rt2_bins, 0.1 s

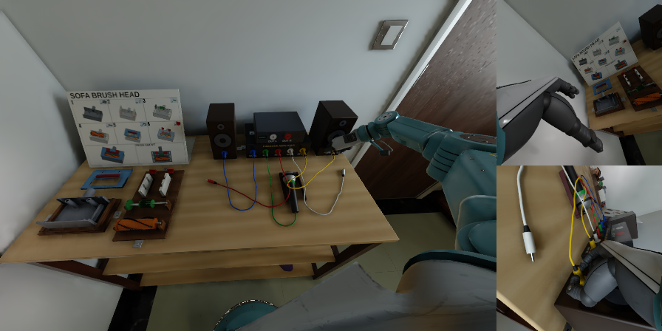R 518 -583 33, 41 -13 -90, 31 95 0, 5, tips 21 33 106, 18 62 109, 6 45 63. L 418 379 418, 0 0 -100, -100 0 0, 96, tips 15 12 123, 21 -106 124, 4 -106 125. Base. Head -23 47. Camera 161 -31 532, 63 -27 -73, -39 -92 0

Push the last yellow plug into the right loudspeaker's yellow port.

0 128 128 128 128 128 128 234 128 128 128 128 128 128 128 128 128 128 128 128 128 128 128 0 128 128 128 128 128 128 128 128 128 128 128 128 128 128
